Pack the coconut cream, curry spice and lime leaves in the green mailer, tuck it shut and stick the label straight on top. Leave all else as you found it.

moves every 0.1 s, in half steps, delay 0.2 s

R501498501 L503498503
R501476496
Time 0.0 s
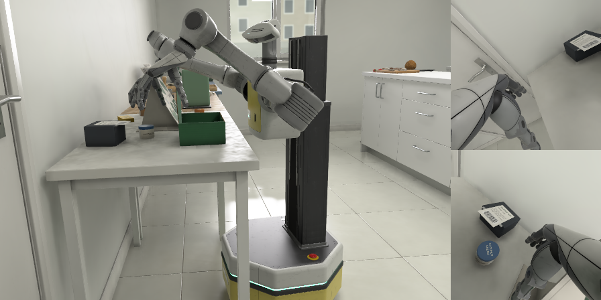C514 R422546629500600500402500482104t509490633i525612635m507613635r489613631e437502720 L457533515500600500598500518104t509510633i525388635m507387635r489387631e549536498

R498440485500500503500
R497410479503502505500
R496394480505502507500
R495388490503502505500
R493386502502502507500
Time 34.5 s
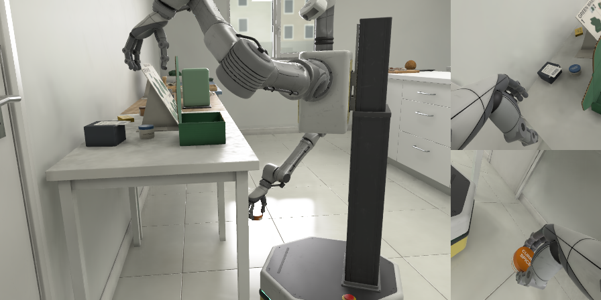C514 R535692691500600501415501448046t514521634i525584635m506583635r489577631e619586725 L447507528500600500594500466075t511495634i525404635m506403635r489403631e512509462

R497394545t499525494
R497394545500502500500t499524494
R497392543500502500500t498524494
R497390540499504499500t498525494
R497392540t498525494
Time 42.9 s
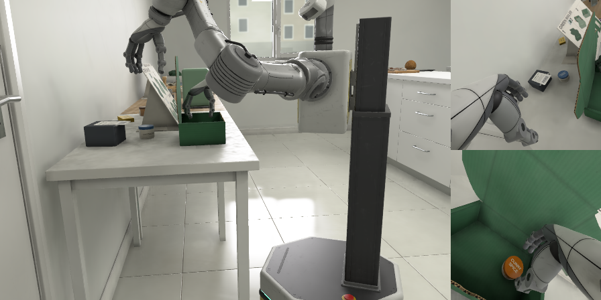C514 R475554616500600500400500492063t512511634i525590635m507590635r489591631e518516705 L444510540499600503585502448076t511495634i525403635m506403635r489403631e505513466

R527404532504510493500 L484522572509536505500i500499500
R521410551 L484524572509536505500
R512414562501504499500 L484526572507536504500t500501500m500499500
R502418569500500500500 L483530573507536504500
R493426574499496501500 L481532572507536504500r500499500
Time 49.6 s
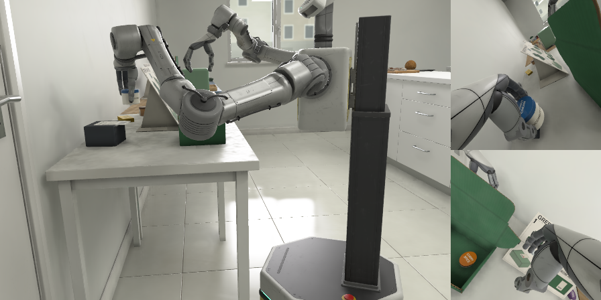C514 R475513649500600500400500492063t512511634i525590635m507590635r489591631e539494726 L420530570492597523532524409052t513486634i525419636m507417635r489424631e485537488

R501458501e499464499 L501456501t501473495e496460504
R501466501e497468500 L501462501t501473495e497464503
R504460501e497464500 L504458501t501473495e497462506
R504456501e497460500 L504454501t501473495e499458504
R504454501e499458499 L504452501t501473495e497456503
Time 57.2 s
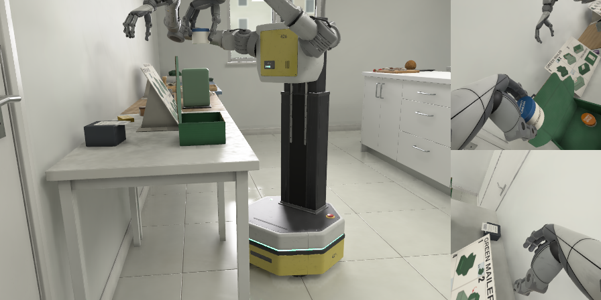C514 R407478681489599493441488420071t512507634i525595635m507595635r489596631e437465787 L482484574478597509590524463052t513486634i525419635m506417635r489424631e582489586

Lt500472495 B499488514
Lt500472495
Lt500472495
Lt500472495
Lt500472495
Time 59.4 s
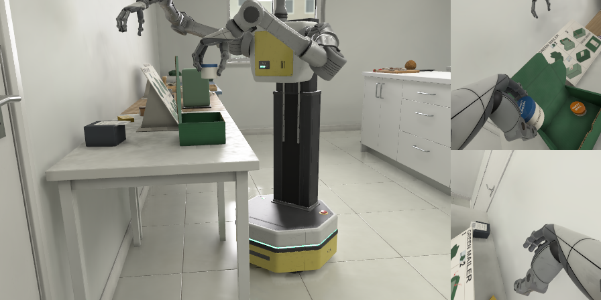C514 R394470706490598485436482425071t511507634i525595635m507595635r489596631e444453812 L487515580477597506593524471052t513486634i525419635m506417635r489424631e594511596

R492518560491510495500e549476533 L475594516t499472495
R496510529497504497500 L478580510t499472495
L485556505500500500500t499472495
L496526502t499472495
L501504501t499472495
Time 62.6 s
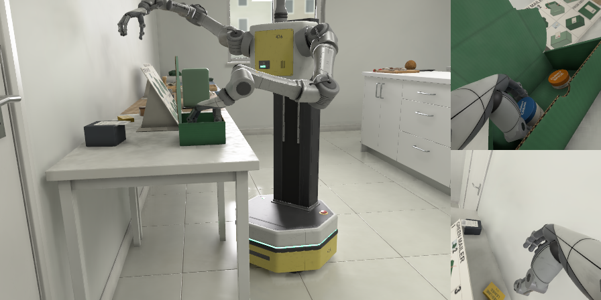C514 R390473725493598479428480434071t511507634i525595635m507595635r489596631e462442826 L479568585477597507593524472059t512490634i526415635m507414635r489421631e592537608

Lt500498500i500498500r500492500
Li500501500
hold
hold
R494530500497502500500r500499500 L503474500
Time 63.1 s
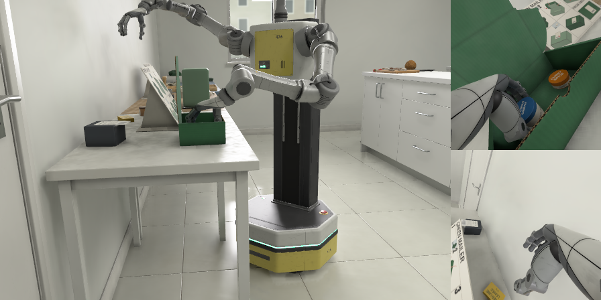C514 R390473725493598479428480434071t511507634i525595635m507595635r489596631e462442826 L479568585477597507593524472067t512491634i525407636m507408635r489407631e592537608

R483564501494502497500t500501500i500499500m500499500 L503446500
R475586504493504496500 L501426501
R472592507490506496500 L501422501
R474596514488508495500 L503426500
R476596518487508491500r500499500 L503440500
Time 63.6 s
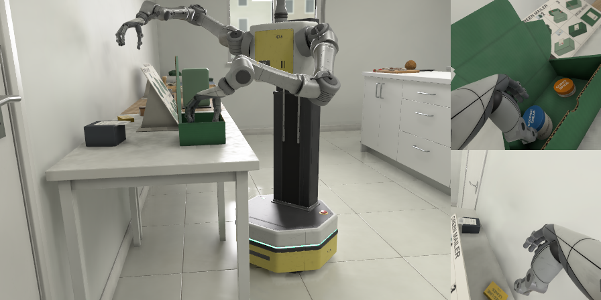C514 R386487725494597476426480436070t512508634i525594635m507594635r489595631e462442825 L479556585476597507593525472067t512491634i525408636m507408635r489407631e592534606

R478598515487510488500 L503464500
R479600508488512487500
R483600498491510486500
R484598488494508489500i500499500
R485596484495508490500
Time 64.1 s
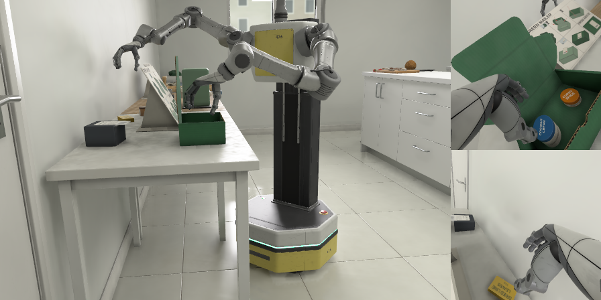C514 R379516727503593465418482446070t512508634i525594635m507594635r489594631e455447822 L479546585477597507593524472067t512491634i525408636m507408635r489407631e591528603

R488594481495506493500
R490586481497504495500
R493576481
R496568480500502497500
R498564482
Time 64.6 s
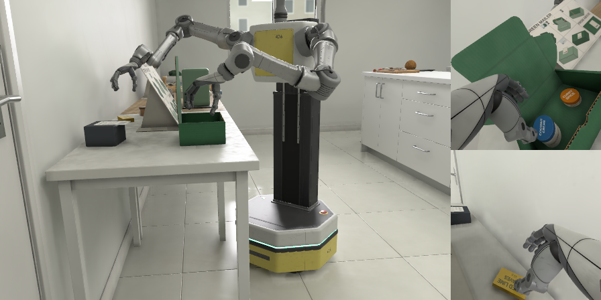C514 R376539722508592462415486450069t512508634i525593635m507594635r489594631e446457817 L479546585477597507593524472067t512491634i525408636m507408635r489407631e591528603

R496560483499502499500
R498554487
R500532492500502500500
R503510497
hold
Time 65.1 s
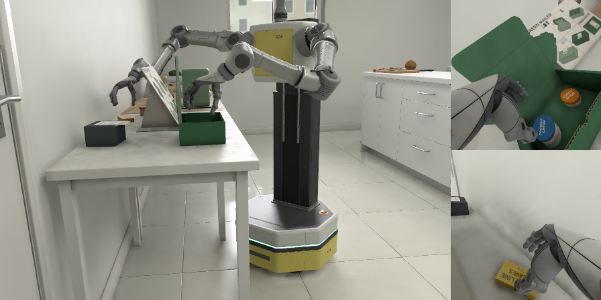C514 R374555718509592462414488451069t512508634i525593635m507594635r489594631e439472813 L479547585477597507593524472067t512491634i525408636m507408635r489407631e591528603

hold
hold
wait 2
R504496501
hold
hold
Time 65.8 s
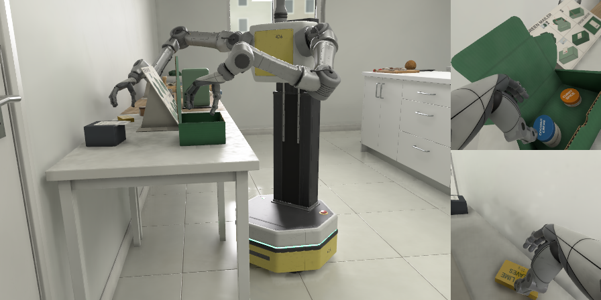C514 R374556718509592462414488451069t512508634i525593635m507594635r489594631e439473813 L479547585477597507593524472067t512491634i525408636m507408635r489407631e591528603

hold
R502526504501500499500
R499552504503500494500t500501500m500499500r500499500
R499560504
R500550500501500499500t500502500i500499500m500498500
R503544503r500499500
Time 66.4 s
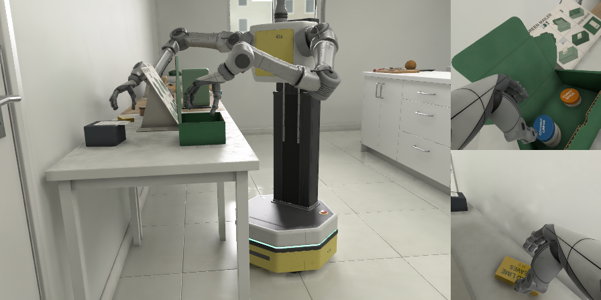C514 R374561718511592463413490451069t512508634i525593635m507594635r489594631e438476812 L479546585476597507593525472067t512491634i525408636m507408635r489407631e591528603

R504534501
R504520501500502500500
hold
hold
Rt500503500i500498500m500498500r500498500
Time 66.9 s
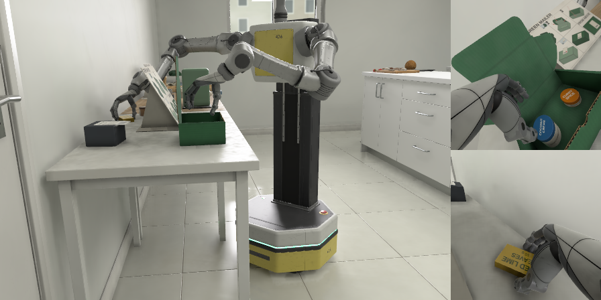C514 R374572718512592463413492451066t512510634i525592635m507592635r489593631e437485811 L479546585476597507593524472067t512491634i525408636m507408635r489407631e591528603

Rt501506500i500494500m500495500r500495500
Rt501509501i500491500m500492500r500492500
Rt502510501i500490500m500490500r500490500
Rt502510500i500489500m500489500r500489500
Rt500503500i499498500m499500500r500496500
Rt501515498i499495499m499500499
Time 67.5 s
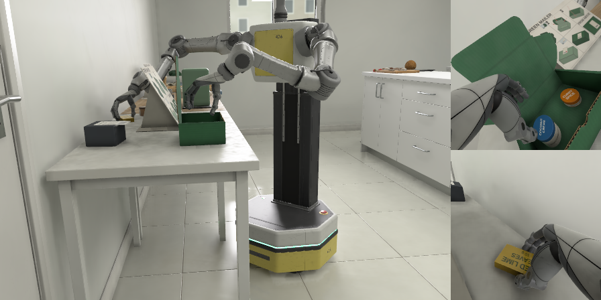C514 R374572718511592463413491451052t513516634i525585635m507585636r489585631e437485811 L479546585477597507593524472067t512491634i525408636m507408635r489407631e591528603

Rt502526495i499491498m500498498r500497499
Rt502527494i499487498m500495498
Rt502527494i499484497m500491498
Rt502526494i499483497
Rt502526494
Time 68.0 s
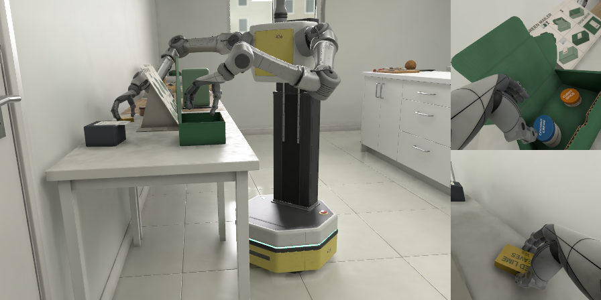C514 R374572718511592463413491451049t513519634i525584635m506584635r489583632e437485811 L479547585477597507593524472067t512491634i525408636m507408635r489407631e591528603

Rt502526494
R503492503t502527494 L507496501
R503468503t502527494 L526488501
R502436504t501527494 L547480502
R502410513500498503500t501527494 L568472502
R500396521t501527494 L578470503
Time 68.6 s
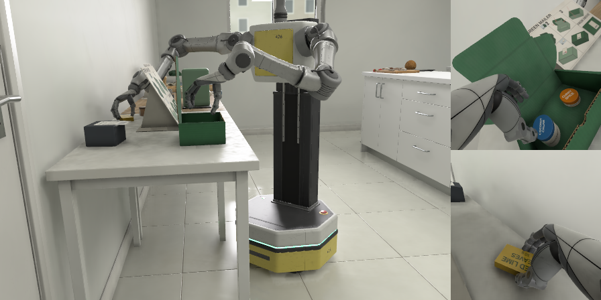C514 R373568718511592463413491451049t513518634i525583635m506583635r489583631e437479811 L482545585476597507593524472067t512491634i525408636m507408635r489407631e596528602

R500390530499498504500t501527494 L568472502
R503390530496498507500t501527494 L551480503
R511394526498498509500t501527494 L530488503
R519394517500496508500t501527494
R526392510505494510500t501527494e540468533
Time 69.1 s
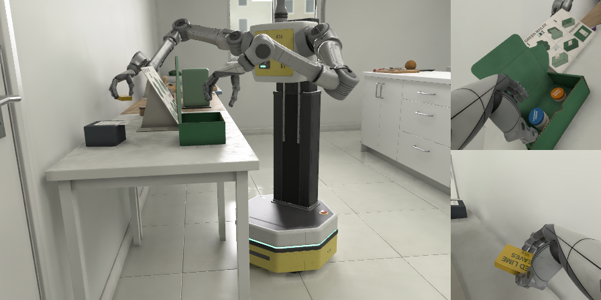C514 R372543724508592462414487450049t513518634i525583635m506583635r489583631e443461815 L497539586476597506593525472067t512491634i525408636m507408635r489407631e608528601

R529390504506492511500t501527494e537478531
R529382504508490512500t501527494
R527384506509490514500t501527494
R528388496512490513500t501527494
R530388484513488512500t501527494
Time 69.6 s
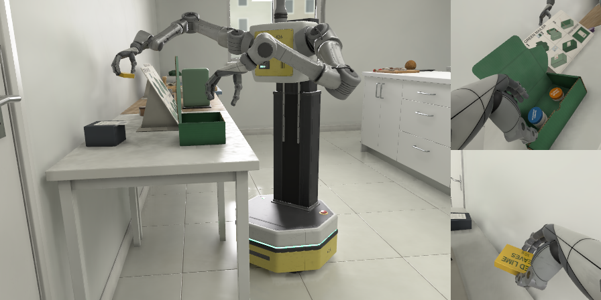C514 R378512727500594466419480445049t513518634i525583635m506583635r489583631e456451825 L498539586477597507593525472067t512491634i525408636m507408635r489407631e609528601

R533390478513488512500t501527494
R535394473513488509500t500527494
R536402454515488508500t500527494m500493499
R533414433515484508500t500527494
R532426416515482508500t500527494
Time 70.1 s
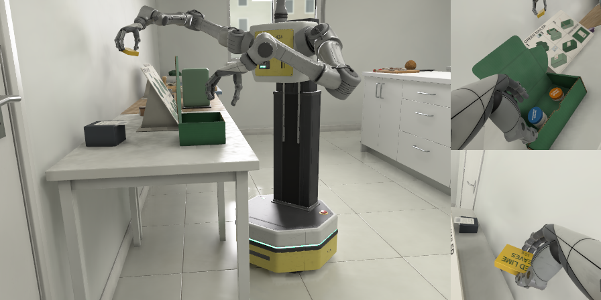C514 R385487724494597475427479436049t513518634i525583635m506583635r489583631e458449826 L498539586477597507593524472067t512491634i525408636m507408635r489407631e609528601

R533440409513482506500t500527494
R536462403510484507500t500527494
R537488399509486505500t500527493i499485497e441506413
R540508396509486505500t500527493
R541518400507486504500t500527494
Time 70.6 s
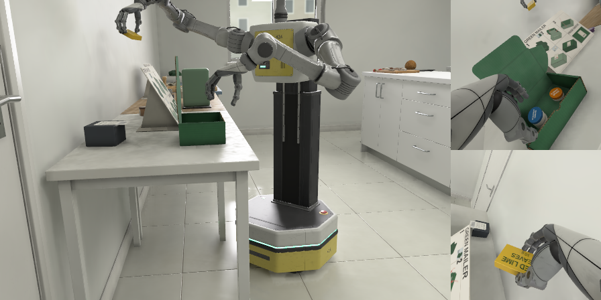C514 R393471703491599486438483423049t513518634i525583635m507583635r489583631e443452810 L498539586477597507593524472067t512491634i525408636m507408635r489407631e609528601

R542524411507488501500t500527494
R536520427504490501500t500527494
R523512459t500527494
R511504488t500527494
Rt500527494
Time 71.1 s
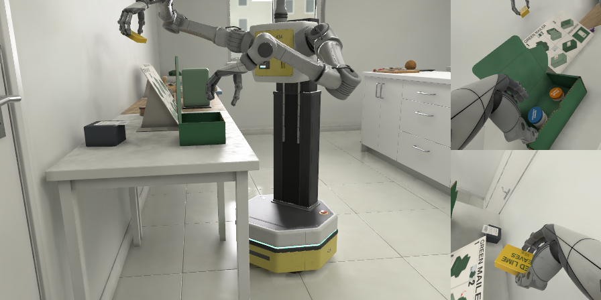C514 R402475679490599492448488415049t513518634i525583635m507583635r489583631e432454789 L498539586477597507593524472067t512491634i525408636m507408635r489407631e609528601

Rt500527494
Rt500527494
Rt500527494 B500504497
Rt499527494 B499510492
Rt499527494 B498518487
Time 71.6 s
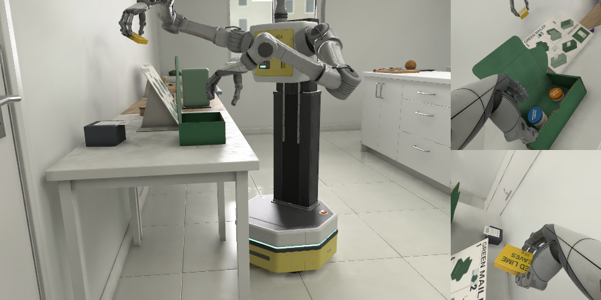C514 R403476677489599492449488415049t513518634i525583635m507583635r489583631e432454788 L498539586476597507593525472067t512491634i525408636m507408635r489407631e609528601

Rt499527494 L507498498500500500500 B498526482
R507494498t499527494 B497534476
Rt499527494 B497541471
Rt499527494 B497547467
Rt499527494 B497552463
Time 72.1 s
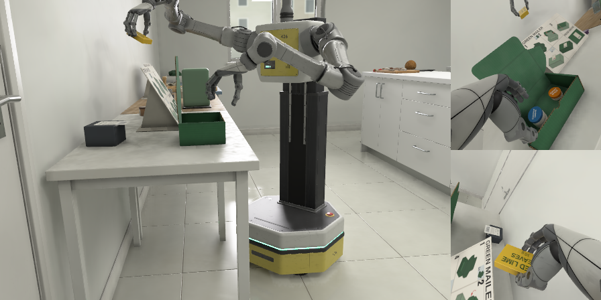C514 R409476681489599492444487418049t513518634i525583635m507583635r489583631e443454790 L499539584477597508591524467067t512491634i525408636m507408635r489407631e610528593

Rt499527494 B496557459
Rt499527494 B496563455
R506496500t499527494 B496567453
Rt499527494 B496570451
Rt499527494 B496571449
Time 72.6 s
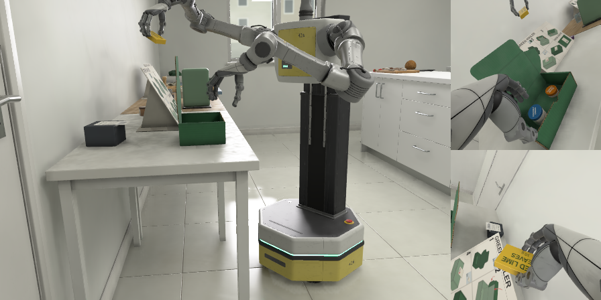C514 R424476688488599494433488427049t513518634i525583635m507583635r489583631e474454791 L500539580479597511586524455067t512491634i525408636m507408635r489407631e612528573

Rt499527494 B496573447
Rt499527494 B496573447
Rt499527494 B496573448
Rt499527494 B496572449
Rt499527494 B496571450
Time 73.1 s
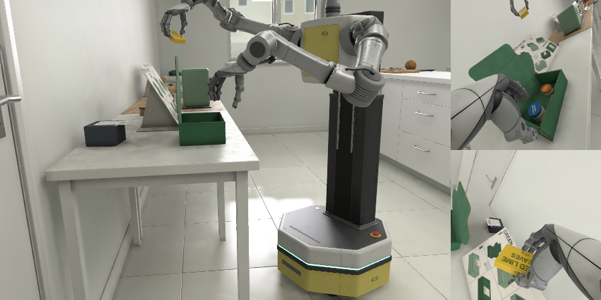C514 R447476694487599496420488441049t513518634i525583635m507583635r489583631e515454786 L501539574481597515576524439067t512491634i525408636m507408635r489407631e609528546

Rt499527494 B497568452
Rt499527494 B497564455
Rt498527494 B496559458
Rt498527494 B496554461
Rt498527494 B497548465
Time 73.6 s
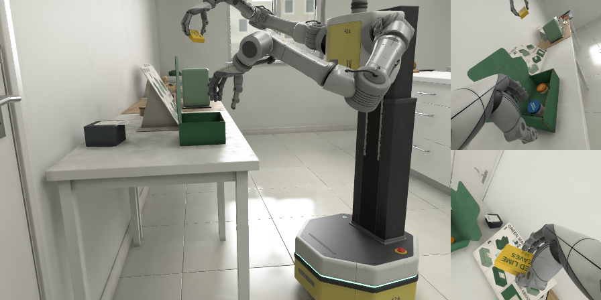C514 R469476695487599499411487456049t513518634i525583635m507583635r489583631e553454774 L501539567484597518563524427067t512491634i525408636m507408635r489407631e602528521

Rt498527494 B497542470
Rt498527494 B497536475
Rt498527494 B498528480
Rt498527494 B498521485
Rt498527494 B499513491
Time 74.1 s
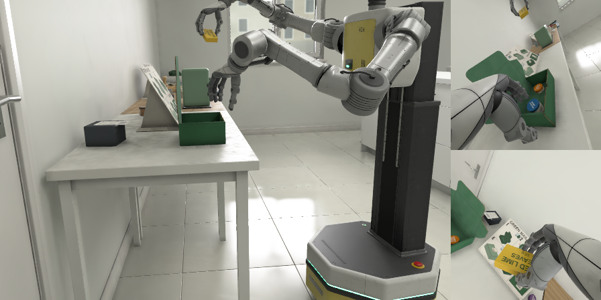C514 R484476694487599501406487467049t513518634i525583635m507583635r489583631e577454762 L500539563487597520554524419067t512491634i525408636m507408635r489407631e595528505

Rt498527494 B500505496
Rt498527494
Rt498527494
Rt498527494
Rt498527494
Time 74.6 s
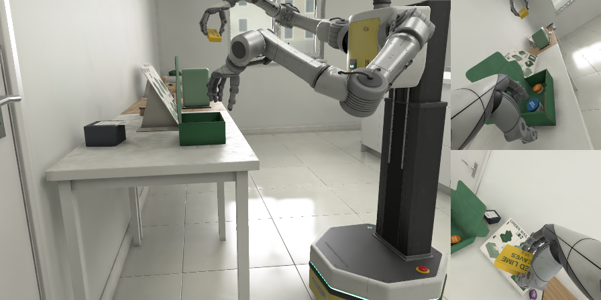C514 R488476694487599501405488470049t513518634i525583635m507583635r489583631e583454759 L499539563487597520552524418067t512491634i525408636m507408635r489407631e592528501

Rt498527494
Rt498527494m500493499
Rt498527494
Rt498527494
Rt498527494
Rt498527494
